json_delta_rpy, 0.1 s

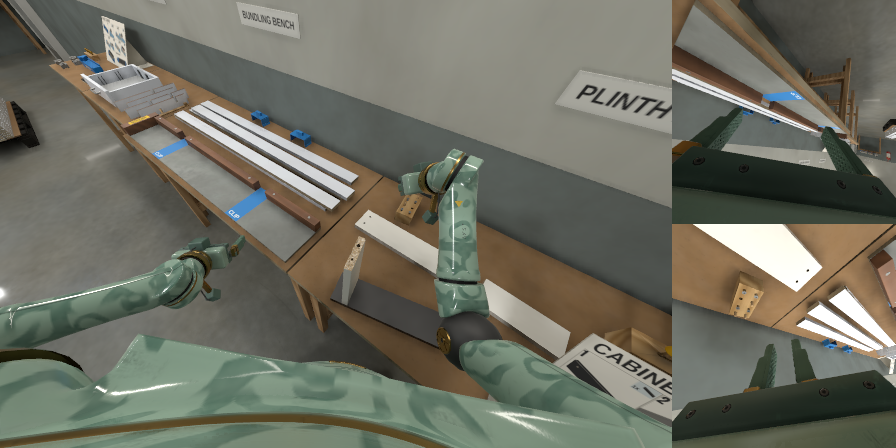R 594 -112 236, 61 23 -76, -36 93 0, 22. L 387 383 146, 79 21 -57, -27 96 -2, 110. Base. Head 9 53. Camera 105 12 671, 60 10 -80, 16 -99 0

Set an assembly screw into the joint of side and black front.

{"right": {"position": {"x": 9.0, "y": -9.1, "z": -19.6}, "rotation": {"roll": 0.2, "pitch": -0.8, "yaw": -2.9}}}
